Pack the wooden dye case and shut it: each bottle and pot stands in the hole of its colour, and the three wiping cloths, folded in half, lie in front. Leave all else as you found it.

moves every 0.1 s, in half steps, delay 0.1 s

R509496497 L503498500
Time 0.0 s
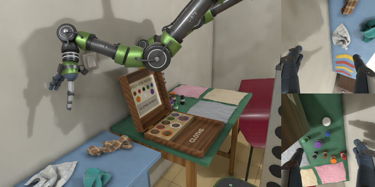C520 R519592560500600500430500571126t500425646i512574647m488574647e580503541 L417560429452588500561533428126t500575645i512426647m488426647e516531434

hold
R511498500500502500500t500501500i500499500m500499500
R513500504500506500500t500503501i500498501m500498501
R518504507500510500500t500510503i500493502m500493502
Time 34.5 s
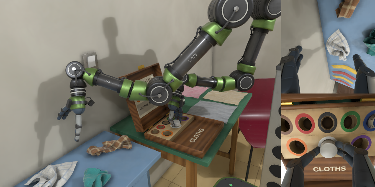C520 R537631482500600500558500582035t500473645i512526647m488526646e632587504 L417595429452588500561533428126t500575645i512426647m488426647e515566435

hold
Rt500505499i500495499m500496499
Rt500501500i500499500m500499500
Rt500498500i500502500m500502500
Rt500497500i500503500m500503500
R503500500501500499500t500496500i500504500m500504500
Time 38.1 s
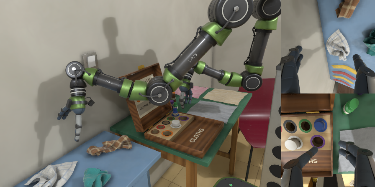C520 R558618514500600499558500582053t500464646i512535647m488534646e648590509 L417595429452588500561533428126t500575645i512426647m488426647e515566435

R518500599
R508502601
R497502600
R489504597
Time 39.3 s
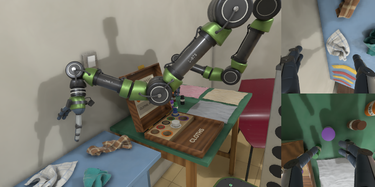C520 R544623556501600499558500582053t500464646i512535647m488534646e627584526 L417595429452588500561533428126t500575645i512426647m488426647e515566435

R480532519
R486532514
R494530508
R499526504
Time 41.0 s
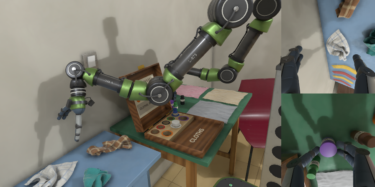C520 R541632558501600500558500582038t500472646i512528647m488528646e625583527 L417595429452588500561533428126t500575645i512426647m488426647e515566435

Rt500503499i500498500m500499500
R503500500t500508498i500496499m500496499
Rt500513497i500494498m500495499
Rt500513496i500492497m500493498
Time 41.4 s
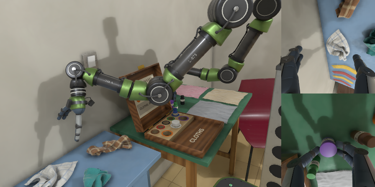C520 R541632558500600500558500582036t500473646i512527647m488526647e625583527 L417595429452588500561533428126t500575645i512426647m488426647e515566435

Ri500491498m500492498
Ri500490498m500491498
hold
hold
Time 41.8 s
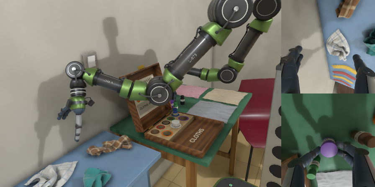C520 R541632558501600500558500582035t500475645i512527647m488527647e625583527 L417595429452588500561533428126t500575645i512426647m488426647e515566435

R503496500
R503494500
R503488500
R501482499
R501472499
R504464499
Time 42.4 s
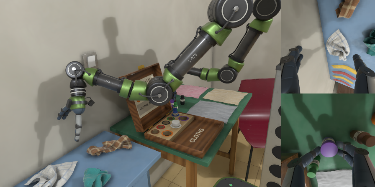C520 R541631558501600500558500582035t500475645i512527647m488527647e625583527 L417595429452588500561533428126t500575645i512426647m488426647e515566435

R509454497
R514446492
R523440486
R531438478
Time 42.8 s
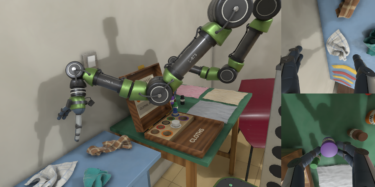C520 R542623557500600500558500582035t500475645i512527647m488527647e625583527 L417595429452588500561533428126t500575645i512426647m488426647e515566435

R543444467
R549454455
R555468444
R558480436
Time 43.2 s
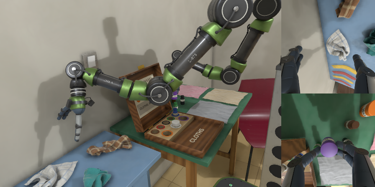C520 R549614552500600500558500582035t500475645i512527647m488527647e631586523 L417595429452588500561533428126t500575645i512426647m488426647e515566435

R556490429
R555496424
R548500420
R542502417t500510498i500490497
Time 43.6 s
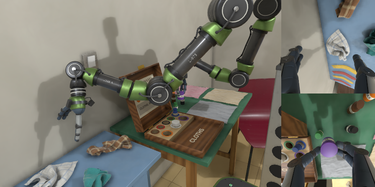C520 R559612538500600500558500582035t500475645i512527647m488527647e641589516 L417595429452588500561533428126t500575645i512426647m488426647e515566435

R532506416
R521508415
R506512417
R491514416
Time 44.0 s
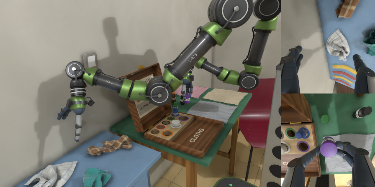C520 R563613525500600500558499582035t500474645i512527646m488526647e648590510 L417595429452588500561533428126t500575645i512426647m488426647e515566435

R479518418
R473520420
R471520427
R473518437
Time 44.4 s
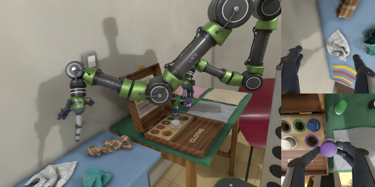C520 R559617511501600500558499582035t500474645i512527646m488526647e648591509 L417595429452588500561533428126t500575645i512426647m488426647e515566435

R475520452
R478518463
R481518474
R485516481
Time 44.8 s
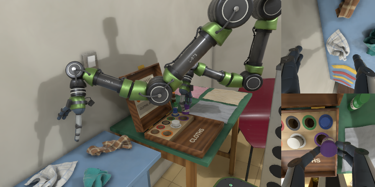C520 R554620503501600500558499582035t500474645i512527646m488526647e646590508 L417595429452588500561533428126t500575645i512426647m488426647e515566435

R489514486
R492510489
R494508491
hold
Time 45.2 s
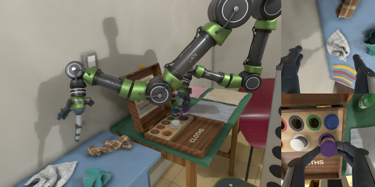C520 R552623500501600500558500582035t500474645i512527646m488526647e645590508 L417595429452588500561533428126t500575645i512426647m488426647e515566435

hold
hold
R501500499
hold
R500502497501500499500
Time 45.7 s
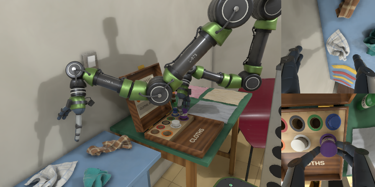C520 R551623500501600500558500582035t500474645i512527646m488526647e645590508 L417595429452588500561533428126t500575645i512426647m488426647e515566435

hold
R501502499500500497500
R503504500
R503506500
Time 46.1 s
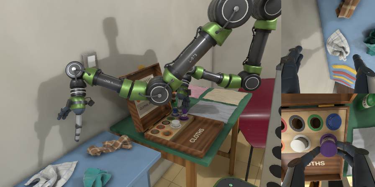C520 R551624500502600500558499582035t500474645i512527646m488526647e644590508 L417595429452588500561533428126t500575645i512426647m488426647e515566435

R503508500
R503510500
R503510500
R503510500
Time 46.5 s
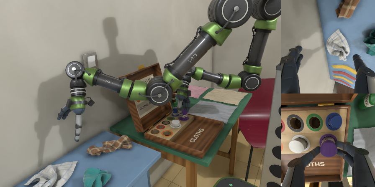C520 R551626500502600500558499582035t500474645i512527646m488526647e644590508 L417595429452588500561533428126t500575645i512426647m488426647e515566435

R503512500
R503514500
R503516500
R503514500
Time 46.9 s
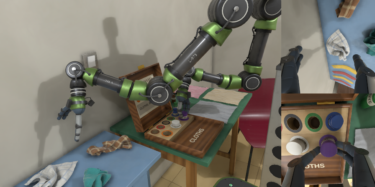C520 R551628500502600500558499582035t500474645i512527646m488526647e645590508 L417595429452588500561533428126t500575645i512426647m488426647e515566435

R503512500
R501510499
R503510500
R503508500
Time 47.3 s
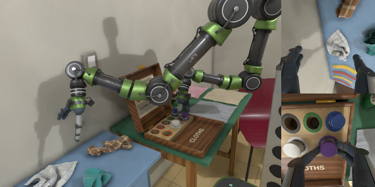C520 R551630500502600500558499582035t500474645i512527646m488526647e645590508 L417595429452588500561533428126t500575645i512426647m488426647e515566435

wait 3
Rt500505499i500496499m500495499
Rt500501500i500499500m500499500
Rt500498500i500501500m500502500
Rt500497500i500503500m500503500
Rt500496500i500504500m500504500
Rt500493500i500507500m500507500
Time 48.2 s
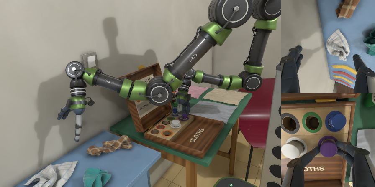C520 R551631500502600500558499582040t500471646i512529647m488528647e645590508 L417595429452588500561533428126t500575645i512426647m488426647e515566435

Ri500505500m500505500
Ri500503500
hold
hold
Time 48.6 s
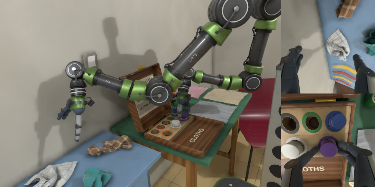C520 R551631500502600500558499582051t500465646i512534647m488534647e645590508 L417595429452588500561533428126t500575645i512426647m488426647e515566435

R503496500
R503490500
R503480500
R501470499
R501468499
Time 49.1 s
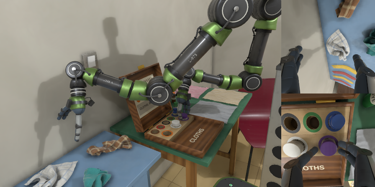C520 R551629500502600500558499582051t500465646i512534647m488534647e645590508 L417595429452588500561533428126t500575645i512426647m488426647e515566435

R500470500
R501480501
hold
R503494500
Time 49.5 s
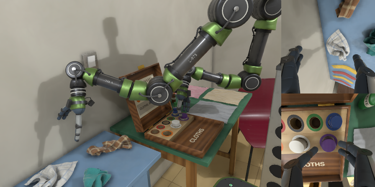C520 R551625500502600500558499582051t500465646i512534647m488534647e644590508 L417595429452588500561533428126t500575645i512426647m488426647e515566435

hold
hold
hold
R507498504
R510494510501502501500m500501500
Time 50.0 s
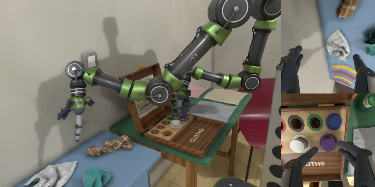C520 R551624500502600500558499582051t500465646i512534647m488534647e644590508 L417595429452588500561533428126t500575645i512426647m488426647e515566435

R519490523
R528484534500504503500t500499500i500501500
R537480550499506501500
R543476561499506501500
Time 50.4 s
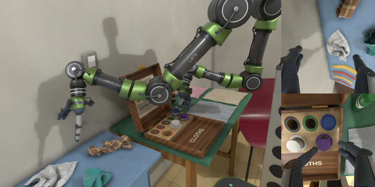C520 R555622505501600500559499580052t500465646i512534647m488534647e648590508 L417595429452588500561533428126t500575645i512426647m488426647e515566435

R543474576500506500500
R538476585501504501500
R527480597501504501500
R515486602
